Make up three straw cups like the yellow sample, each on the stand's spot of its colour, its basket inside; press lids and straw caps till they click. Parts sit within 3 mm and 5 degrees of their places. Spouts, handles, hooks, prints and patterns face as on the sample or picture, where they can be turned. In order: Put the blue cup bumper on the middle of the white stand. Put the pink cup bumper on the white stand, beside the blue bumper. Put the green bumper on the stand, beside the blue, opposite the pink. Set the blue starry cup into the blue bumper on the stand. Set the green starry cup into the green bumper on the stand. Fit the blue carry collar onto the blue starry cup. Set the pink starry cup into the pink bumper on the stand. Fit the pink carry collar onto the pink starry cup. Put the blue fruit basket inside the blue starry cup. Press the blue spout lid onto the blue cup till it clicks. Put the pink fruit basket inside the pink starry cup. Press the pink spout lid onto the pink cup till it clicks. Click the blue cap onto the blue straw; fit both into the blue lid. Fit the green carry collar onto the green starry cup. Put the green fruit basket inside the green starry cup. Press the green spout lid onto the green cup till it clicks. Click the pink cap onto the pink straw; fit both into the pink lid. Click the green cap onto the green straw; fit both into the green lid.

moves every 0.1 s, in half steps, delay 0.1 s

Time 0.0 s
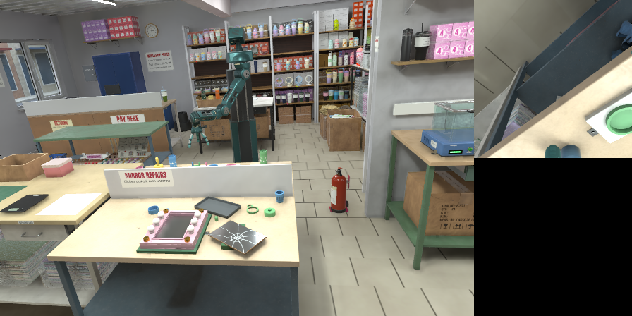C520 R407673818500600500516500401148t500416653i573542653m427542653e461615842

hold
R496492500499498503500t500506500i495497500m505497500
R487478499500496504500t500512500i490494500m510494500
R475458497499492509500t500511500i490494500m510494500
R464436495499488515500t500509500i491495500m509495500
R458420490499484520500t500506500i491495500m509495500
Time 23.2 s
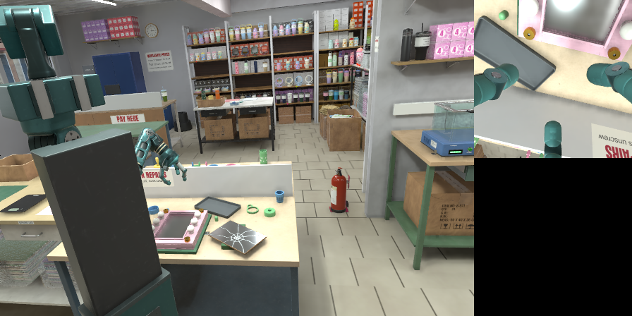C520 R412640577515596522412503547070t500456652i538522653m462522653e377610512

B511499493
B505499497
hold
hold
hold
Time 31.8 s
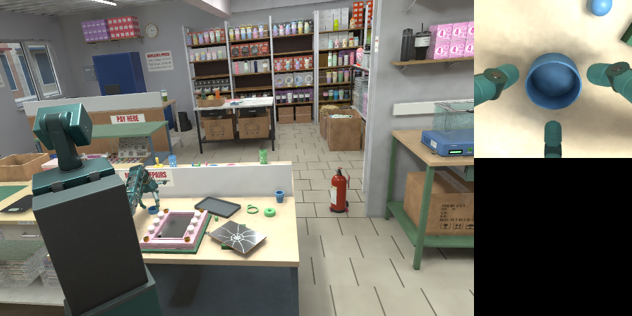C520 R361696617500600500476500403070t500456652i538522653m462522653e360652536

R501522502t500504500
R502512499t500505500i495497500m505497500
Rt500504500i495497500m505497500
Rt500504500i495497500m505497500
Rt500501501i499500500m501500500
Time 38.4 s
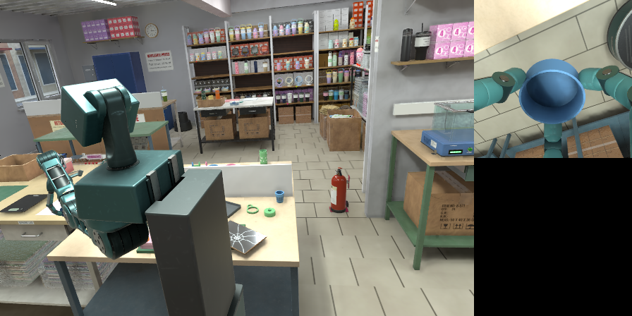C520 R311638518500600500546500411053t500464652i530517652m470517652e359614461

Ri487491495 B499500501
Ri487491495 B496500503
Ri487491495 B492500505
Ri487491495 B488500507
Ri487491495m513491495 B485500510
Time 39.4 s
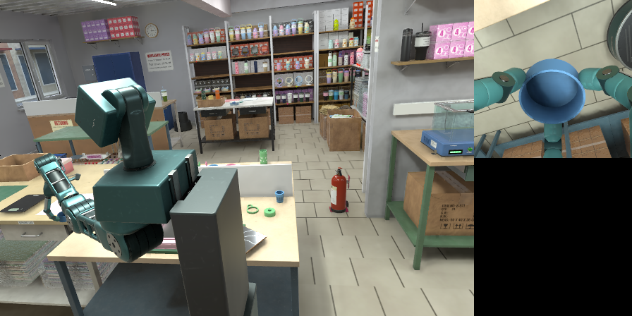C520 R314638506500600500552500415053t500464652i530517652m470517652e367614453

R501498497i487490495m513492496 B463499527
Ri487490495m513491496 B459499529
Ri487491495 B455499531
Ri487491495 B452499535
Ri487491495 B449498538
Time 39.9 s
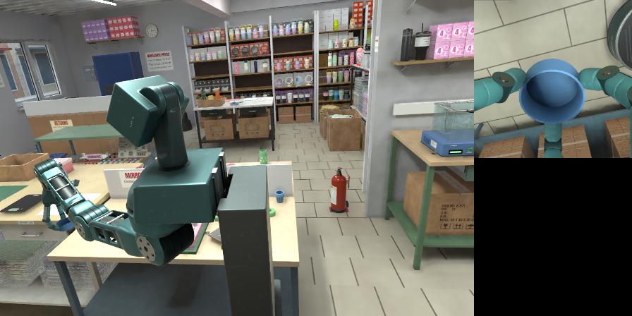C520 R323638488500600500561500421053t500464652i530517652m470517652e381614441

Ri487491495m513491495 B446498541
Ri487491495m513491495 B444498542
Ri487491495m513491495 B441498543
Ri487490495 B438497546
Ri487490495 B436497548
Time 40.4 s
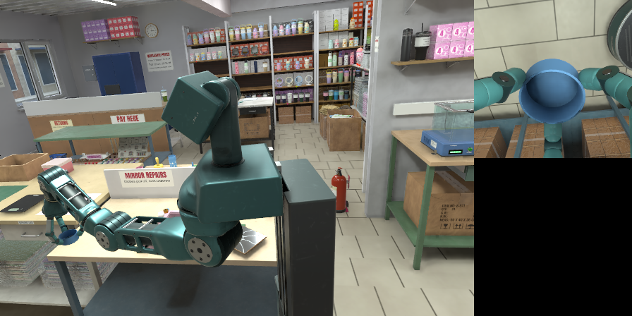C520 R339638465500600501572500430053t500464652i530517652m470517652e403614427

Ri487490495 B434497549
Ri487490495 B432497550
R500500500i487490495 B429496552
Ri487490495 B428496553
Ri487490495 B426496554
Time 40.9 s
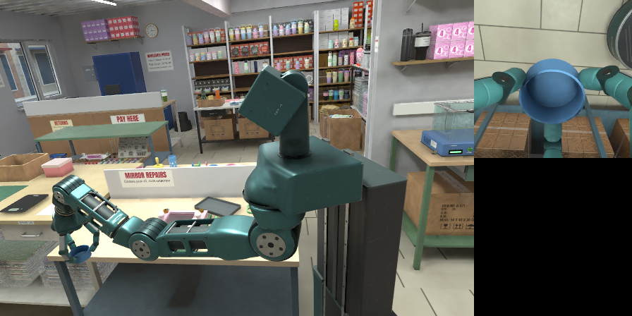C520 R363638440500600501583500445053t500464652i530517652m470517652e433614414

Ri487490495 B425496555
Ri487490495 B424496556
Ri487490495 B423496556
Ri487490496m513491496 B422496557
Ri487490496m513491496 B422495558
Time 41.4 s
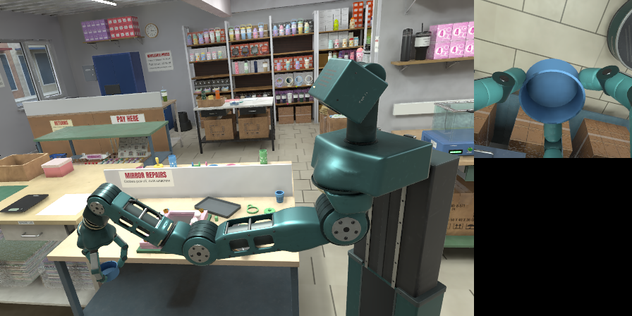C520 R395638417500600501593500463053t500464652i530517652m470517652e468614406

Ri487490495m513491495 B421495558
Ri487490495m513491495 B421495557
Ri487490495m513491495 B421496556
Ri487490495m513491495 B421495556
Ri487490495m513491495 B423496556
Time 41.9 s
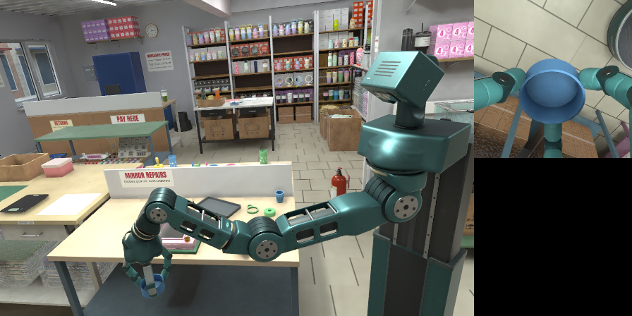C520 R433638401500600501599500484053t500464652i530517652m470517652e507614406

Ri487490495m513491495 B423496555
Ri487490495m513491495 B424496554
Ri487490495m513491495 B424496555
Ri487490495m513491495 B425496553
Ri487490495m513491495 B427496552
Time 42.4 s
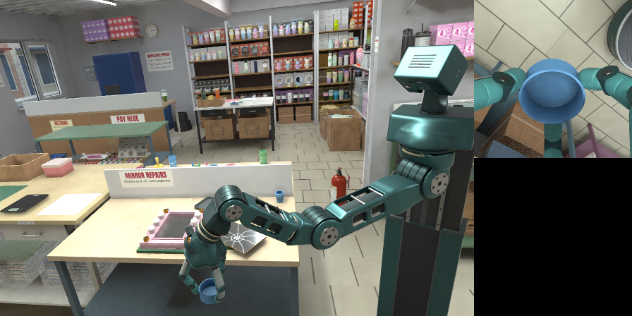C520 R472638393500600501600500505053t500464652i530517652m470517652e543614414

Ri487490495m513491496 B429496551
Ri487490495m513491496 B430496549
Ri487490495m513491495 B432497547
Ri487490495m513491495 B434497545
Ri487490495m513491495 B436497544
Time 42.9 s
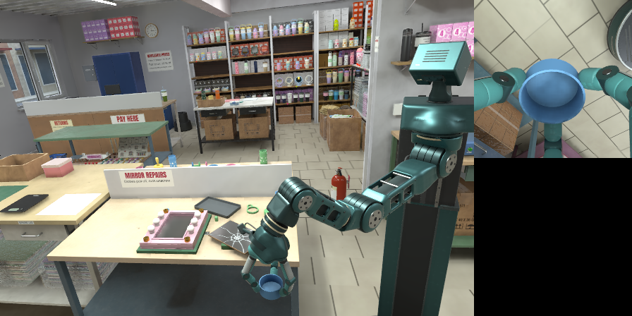C520 R509638394500600500597500525053t500464652i530517652m470517652e575614428

Ri487490495m513491495 B438498543
Ri487490495m513491495 B441498541
R498500501i487490495m513491495 B445498539
Ri487490495m513491495 B447498538
Ri487490495m513491495 B450498535
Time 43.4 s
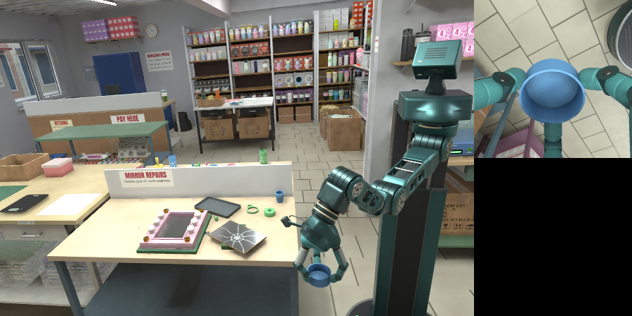C520 R540638401500600500592500540053t500464652i530517652m470517652e599614445

Ri487490495m513491495 B453499533
Ri487490495m513491495 B456499530
Ri487490495m513491495 B459499528
Ri487490495m513491495 B462499527
Ri487490495m513491495 B467499523
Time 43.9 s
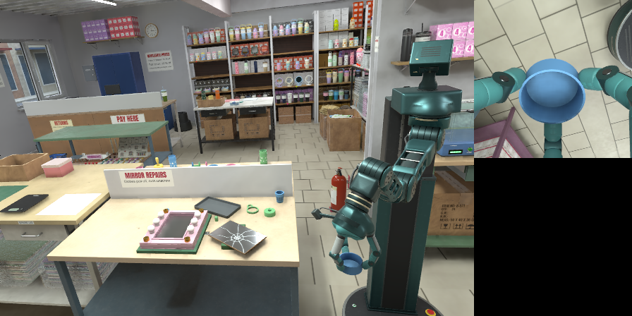C520 R562638409500600500586500551053t500464652i530517652m470517652e615614460

Ri487490495m513491495 B471500520
Ri487490495m513491495 B474500518
R496502500i487490495m513491495 B477500516
Ri487490495m513491495 B481500515
Ri487490495m513491496 B485500511
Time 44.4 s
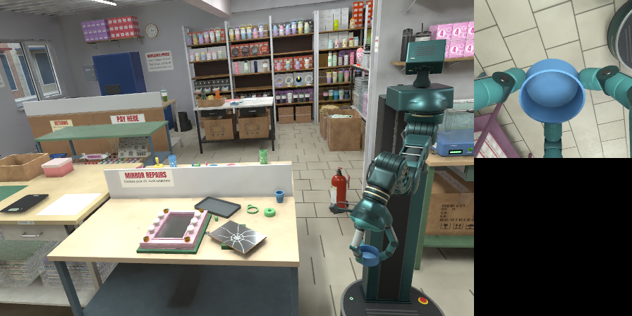C520 R575638416500600500582500558053t500464652i530517652m470517652e624614471

Ri487490495m513491496 B489500509
Ri487490495m513491495 B493500507
Ri488490495m513491495 B496500505
Ri488490495m513491495
Ri488490495m513491495
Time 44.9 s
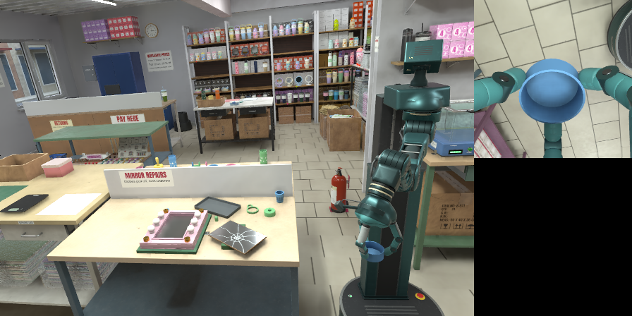C520 R579638418500600500580500560053t500464652i530517652m470517652e627614475

Ri488490495m513491495
Ri488489495m513491495
Ri488489495m513491495
Ri488489495m513491495
Ri488489495m513491495
Ri488489495m513491495
Ri488489495m513491495
Ri488489495m513491495
Ri488489495m513491495 B499500500
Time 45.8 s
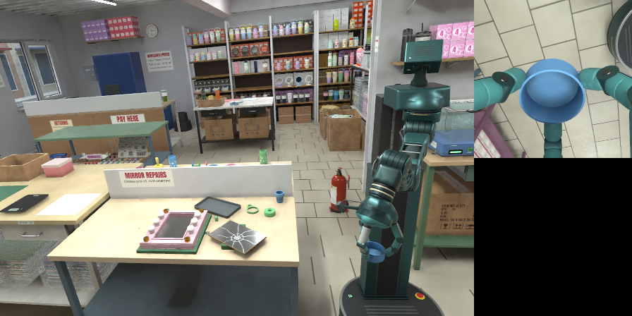C520 R579638418500600500580500560053t500464652i530517652m470517652e627614475

Ri488489495m513491495 B493500499
Ri488489495m513491495 B483500497
Ri488489495m513491495 B473500495
Ri488489495m513491495 B463500492
Ri488489495m513491495 B455501490
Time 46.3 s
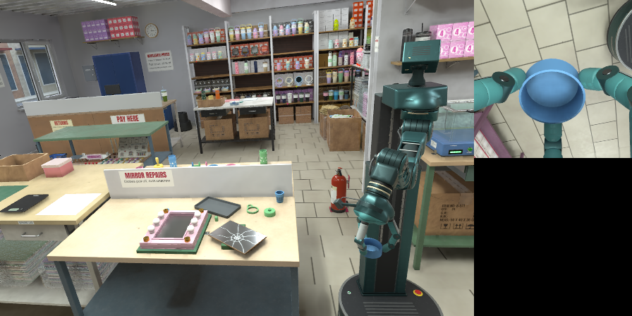C520 R579639425500600501580500560053t500464652i530517652m470517652e628614481

Ri488489495m513491495 B448501489
Ri488489495m513491495 B441501490
Ri488489495m513491495 B436501492
Ri488489495m513491495 B432501490
Ri488489495m513491495 B430501490
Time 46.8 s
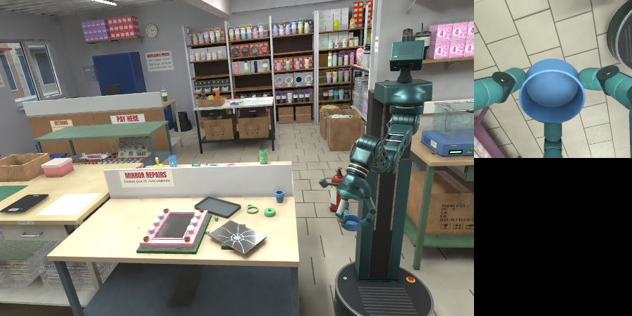C520 R578639459500600500582500557053t500464652i530517652m470517652e628614511

Ri488489495m513491495 B429501490
Ri488489495m513491495 B429501491
Ri488489495m512491495 B432501491
Ri488489495m512491495 B435501491
Ri488489496m512491496 B440501492
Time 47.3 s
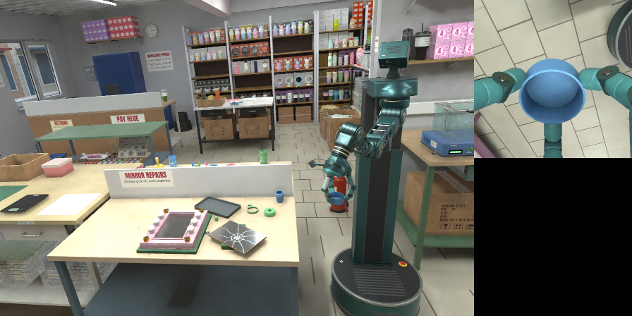C520 R578638500500600500585500553053t500464652i530517652m470517652e631614549

Ri488489496m512491496 B446500493
Ri488489496m512491496 B454500494
Ri488489495m513491496 B463500494
Ri488489495m513491496 B472500494
Ri488489495m513491496 B481500497
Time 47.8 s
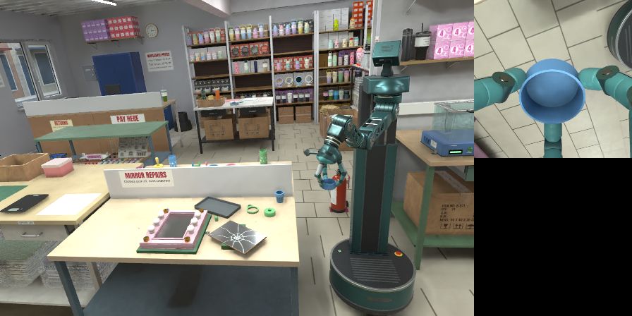C520 R580638528500600500586500551053t500464652i530517652m470517652e633614577

Ri488489495m513491495 B491500499
Ri488489495m513491495
Ri488489495m513491495
Ri488489495m512491495
Ri488489495m512491495
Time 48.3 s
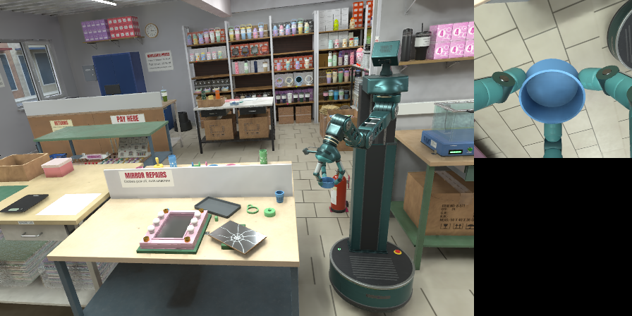C520 R580638531500600500586500551053t500464652i530517652m470517652e634614582

Ri488489495m512491496
Ri488489495m512491496
Ri488489495m512491496
Ri488489495m512491496
Ri488489495m512491496
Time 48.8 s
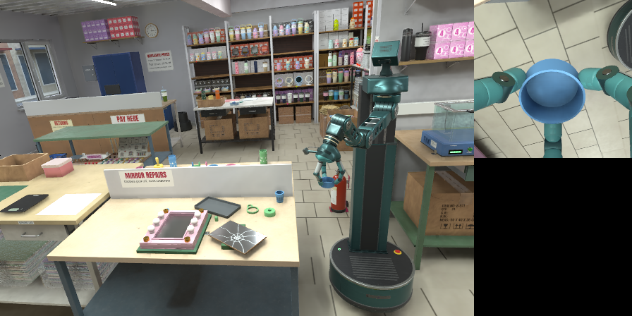C520 R580638531500600500586500551053t500464652i530517652m470517652e634614582

Ri488489495m512491496
Ri488489495m512491496 B499500501
Ri488489495m512491496 B496500503
Ri488489495m512491496 B491500507
Ri488489495m512491496 B484500512
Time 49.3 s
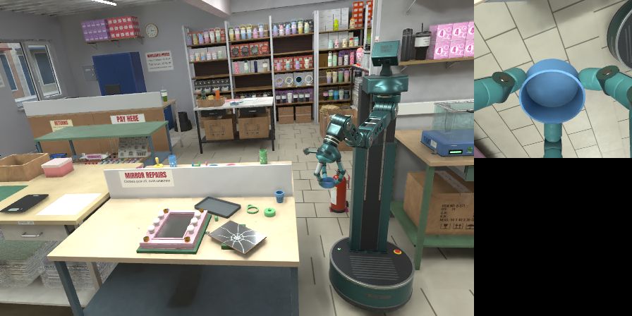C520 R581638531500600500586500552053t500464652i530517652m470517652e634614583

Ri488489495m512491496 B478500516
Ri488489495m512491496 B472500520
R503496503i488489495m512491496 B467499524
Ri488489495m512491496 B462499529
Ri488489495m512491496 B457499532
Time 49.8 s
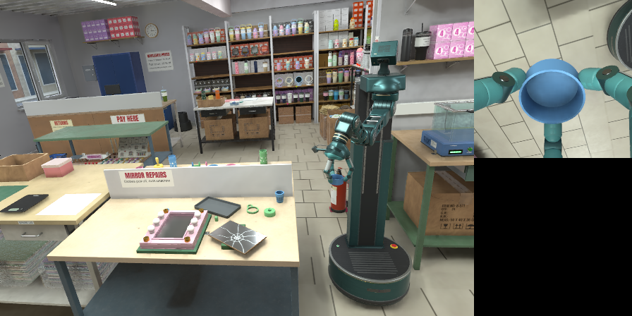C520 R593638537500600500582500558053t500464652i530517652m470517652e642613591

Ri488489495m512491496 B452498534
Ri488489495m512491496 B447498539
Ri488489495m512491496 B443498541
Ri488489495m512491496 B439498543
Ri488489495m512491496 B436497546
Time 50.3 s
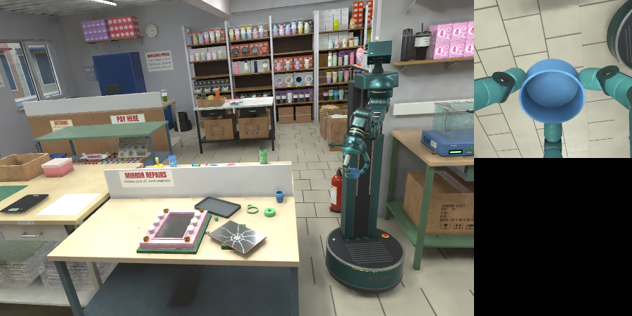C520 R615638551500600500573500568053t500464652i530517652m470517652e656614610

Ri488489495m512491496 B433497549
Ri488489495m512491496 B430497550
Ri488489495m512491496 B428496552
R499498503i488489495m512491496 B427496554
Ri488489495m512491496 B425496554
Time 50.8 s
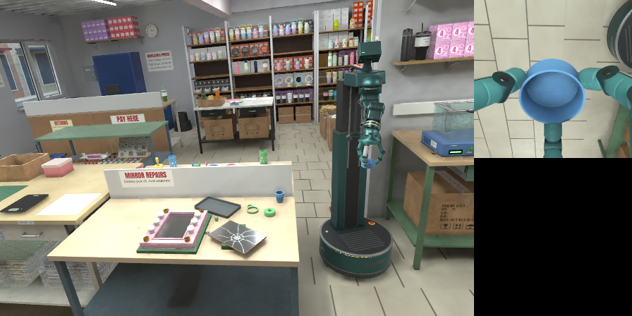C520 R643638574499600500559500581053t500464652i530517652m470517652e670614639

R500500500i488489495m512491496 B423496553
Ri488489495m512491496 B423496555
Ri488489495m512491496 B423496556
Ri488489495m512491496 B424496555
Ri488489495m512491496 B425496554
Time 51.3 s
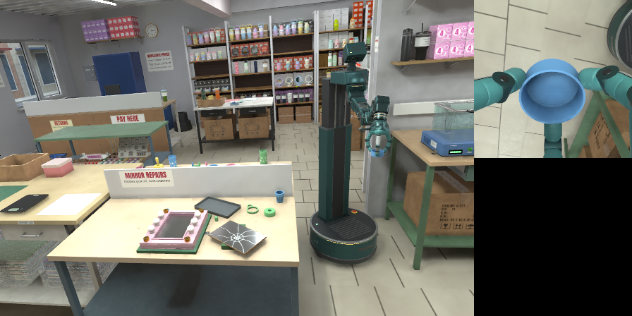C520 R666638606499600500542500591053t500464652i530517652m470517652e680614675

Ri488489495m512491496 B426496553
Ri488489495m512491496 B428496552
Ri488489495m512491496 B430496550
Ri488489495m512491496 B433496547
Ri488489495m512491496 B436497544
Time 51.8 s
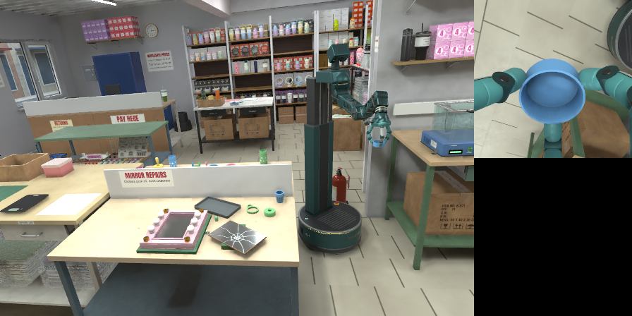C520 R682638639499600500523500597053t500464652i530517652m470517652e683614710

Ri488489495m512491496 B439497542
Ri488489495m512491496 B443497540
R499500498i488489495m512491496 B447497538
Ri488489495m512491496 B452498533
Ri488489495m512491496 B457498530
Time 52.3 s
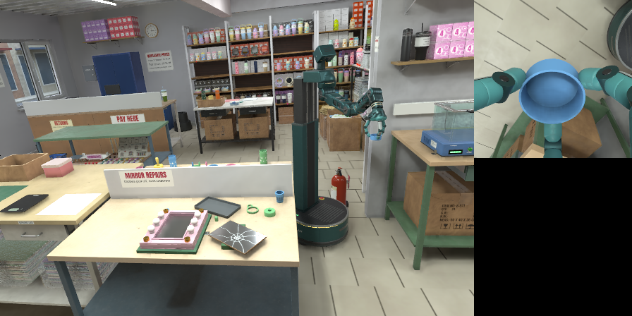C520 R690638668500600500508500600053t500464652i530517652m470517652e680614739

Ri488489495m512491496 B462498526
Ri488489495m512491496 B466499522
R499502498i488489495m512491496 B472499516
Ri488489495m512491496 B478499512
Ri488489495m512491496 B484499509
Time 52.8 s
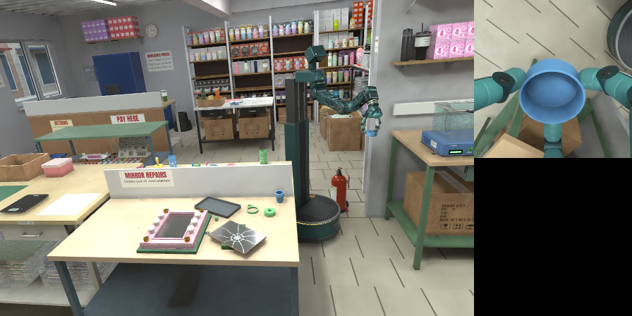C520 R692638685500600500499500600053t500464652i530517652m470517652e676614756

Ri488489495m512491496 B490499505
Ri488489495m512491496
Ri488489495m512491496
Ri488489495m512491496
Ri488489495m512491496
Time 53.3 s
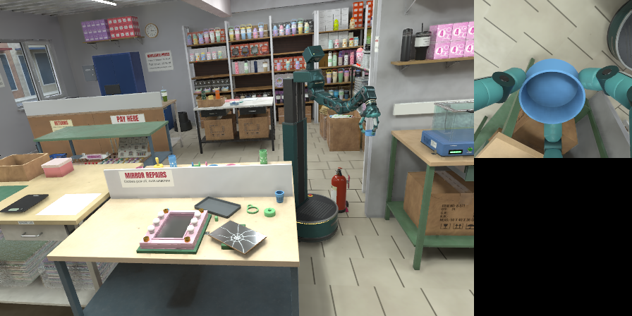C520 R691638688500600500498500600053t500464652i530517652m470517652e673614760

Ri488489495m512491496
Ri488489495m512491496
Ri488489495m512491496
Ri488489495m512491496
Ri488489495m512491496
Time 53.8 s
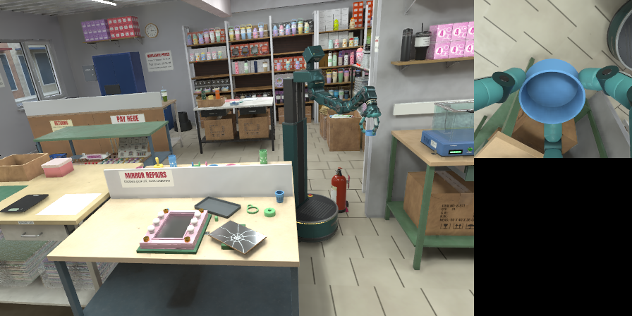C520 R692638688500600500498500600053t500464652i530517652m470517652e674614760

Ri488489495m512491496
Ri488489495m512491496
Ri488489495m512491496 B499500501
Ri488489495m512491496 B495500504
Ri488489495m512491496 B490500509
Ri488489495m512491496 B484500512
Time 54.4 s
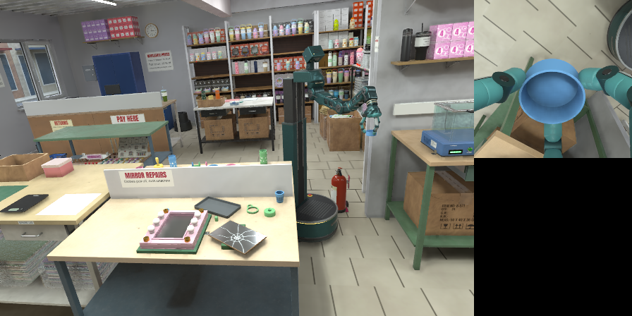C520 R694639689500600500496500600053t500464652i530517652m470517652e674614761

Ri488489495m512491496 B478500515
Ri488489495m512491496 B472500519
Ri488489495m512491496 B466500523
R499498503i488489495m512491496 B461500528
Ri488489495m512491496 B456499534
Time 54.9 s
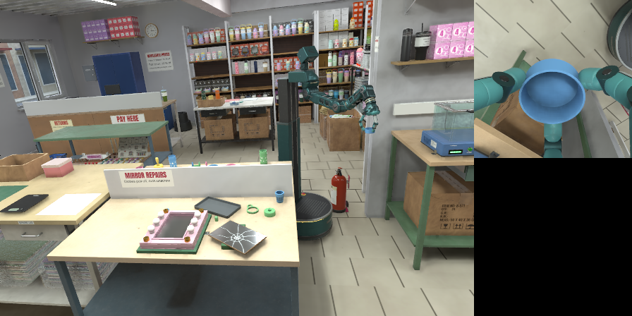C520 R697638704499600500488500599053t500464652i530517652m470517652e672614772

Ri488489495m512491496 B452499539
Ri488489495m512491496 B448499543
Ri488489495m512491496 B444498547
R500500500i488489495m512491496 B439498553
Ri488489495m512491496 B436498555
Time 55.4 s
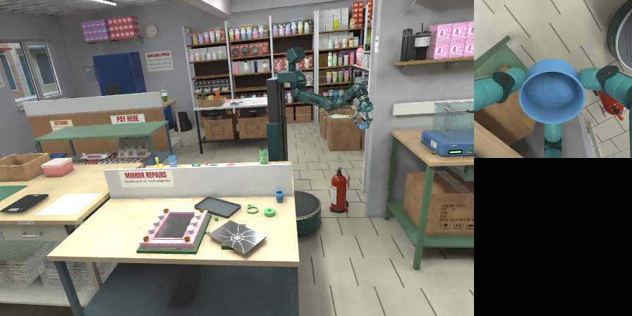C520 R698638733500600500471500596053t500464652i530517652m470517652e663614795

Ri488489495m512491496 B433497558
Ri488489495m512491496 B430497563
Ri488489495m512491496 B428496565
R498498501i488489495m512491496 B427496566
Ri488489495m512491496 B425496567
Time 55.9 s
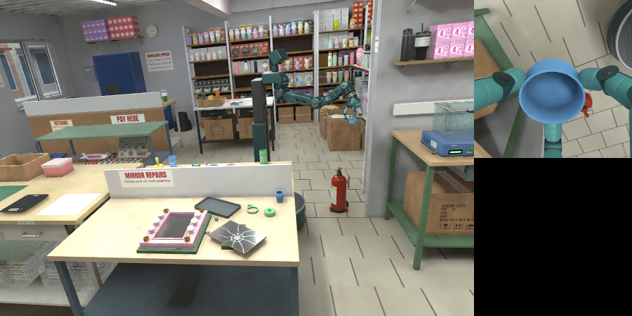C520 R693638771500600500451500587053t500464652i530517652m470517652e645614823

Ri488489495m512491496 B424496566
Ri488489495m512491496 B423495568
Ri488489495m512491496 B423495569
Ri488489495m512491496 B424495567
Ri488489495m512491496 B425495565
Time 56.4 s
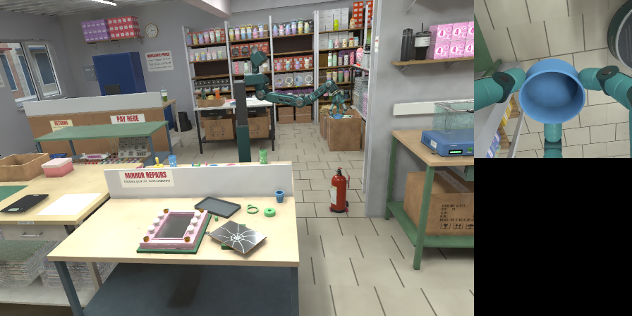C520 R678638812500600499431500573053t500464652i530517652m470517652e619614850

Ri488489495m512491496 B426495565
Ri488489495m512491496 B428495562
Ri488489495m512491496 B431496560
Ri488489495m512491496 B433496557
Rt500512497i488489495m512491496 B436496555
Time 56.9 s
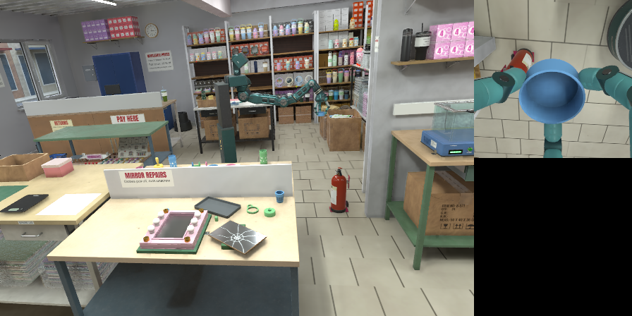C520 R655638845500600499416500555053t500464652i530517652m470517652e589614869

R501502497i488488495m512491496 B439496553
Ri488488495m512491496 B444497548
Ri488488495m512491496 B448497543
Ri488488495m512491496 B452498539
Ri488488495m512491496 B457498535
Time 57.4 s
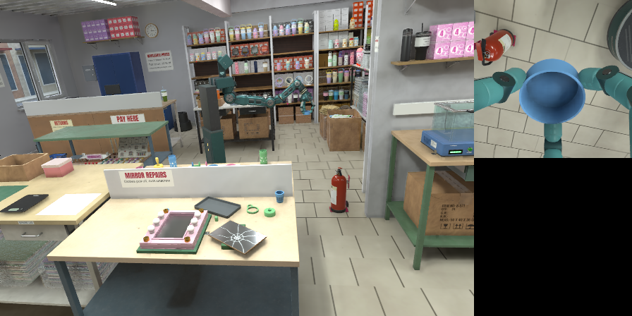C520 R632638868500600499407500538053t500464652i530517652m470517652e561614879

R502500499i488488495m512491496 B463498530
Ri488488495m512491496 B468499526
Ri488488495m512491496 B473499519
R504502499i488488495m512491496 B479499515
R503502497i488488495m512491496 B485499511
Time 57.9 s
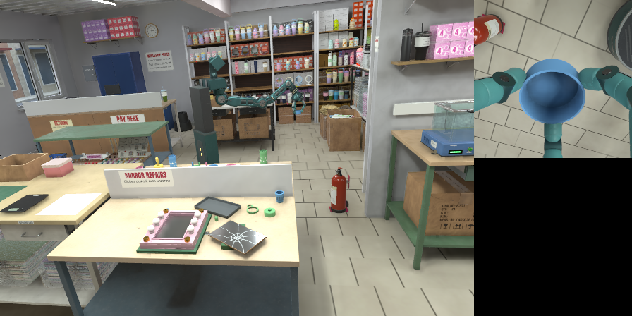C520 R616638878500600499404500528053t500464652i530517652m470517652e543614882

Ri488488495m512491496 B491499506
Ri488489495m512491496
Ri488489495m512491496
Ri488488495m512491496
Ri488488495m512491496
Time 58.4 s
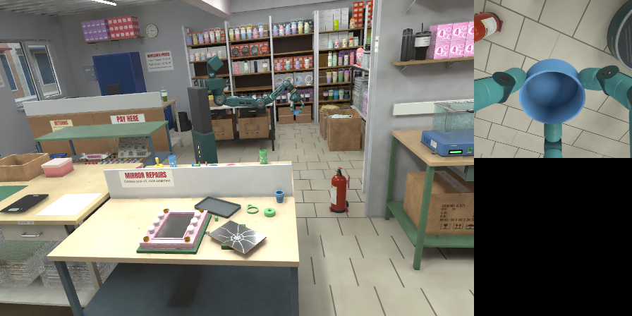C520 R614638878500600500404500527053t500464652i530517652m470517652e539614881

Ri488489495m512491496
Ri488489495m512491496
Ri488489495m512491496
Ri488488495m512491496
Ri488489495m512491496
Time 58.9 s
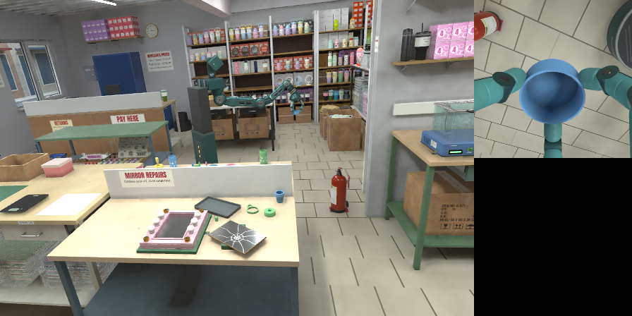C520 R613638879500600500403500526053t500464652i530517652m470517652e539614882

Ri488489495m512491496
Ri488489495m512491496
Ri488489495m512491496 B500500499
Ri488489495m512491496 B500500494
Ri488489495m512491496 B501500487
Ri488489495m512491496 B501500480
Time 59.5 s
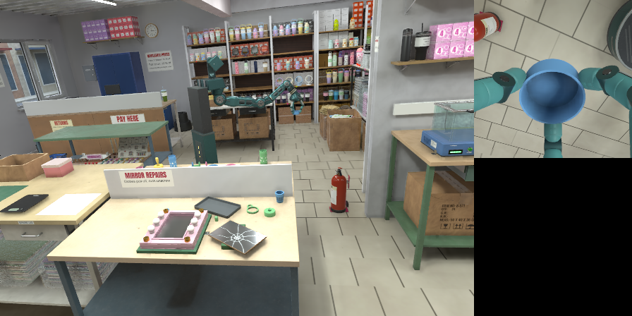C520 R614638878500600499404500527053t500464652i530517652m470517652e539614881

Ri488489495m512491496 B501500474
R501500497i488489495m512491496 B501500468
Ri488489495m512491496 B502500462
Ri488489495m512491496 B502500456
R499500498i488489495m512491496 B502500451
